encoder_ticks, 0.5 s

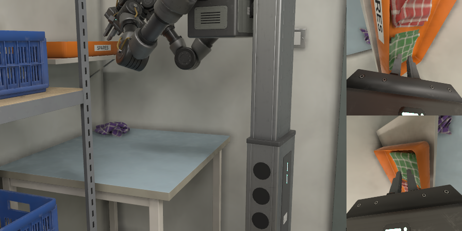R joints 39 -11 -6 111 3 -105 -93, 649 -128 1269, 69 22 -69, -70 -8 -71, 15. L joints 46 -8 -36 101 -3 -100 -47, 637 -20 1264, 72 -14 -68, 69 8 72, 15. Torso joints 945. Base. Camera -532 1389 1236, 50 -85 -18, -86 -51 -1
2489,1921,1979,3308,2086,854,991,15,2567,1954,1643,3200,2015,905,1510,15,945,0,0,2048

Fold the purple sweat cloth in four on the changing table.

2521,1918,1979,3357,2082,850,993,15,2621,1970,1613,3243,2001,884,1546,15,945,0,0,2048
